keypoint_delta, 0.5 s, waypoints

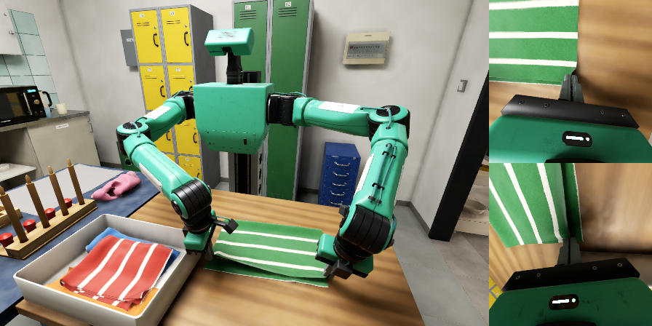R -101 479 502, 10 98 19, -19 21 -96, 1. L 215 479 440, -8 93 37, 93 20 -31, 2. Base. Camera 516, 0 38 93, 100 0 0

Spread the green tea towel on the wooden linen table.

R499502500498501496499499504 L499502500495499500504500497 B500500500
